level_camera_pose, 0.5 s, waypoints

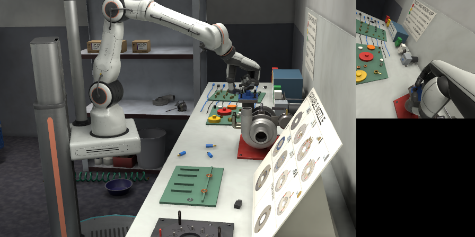R 251 442 1734, 5 100 3, 87 -6 49, 8, tips 24 46 155, 25 89 157, 9 62 102, -14 57 92, -30 55 82. Base. Camera 1450, -1 30 95, 100 3 0
R563611684505600503587494549008t500500500i500500500m500500500r500500500l500500500 B500500500

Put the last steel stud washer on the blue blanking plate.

R560601679505600503587494549009t500501500m500500503r500500501l500501503
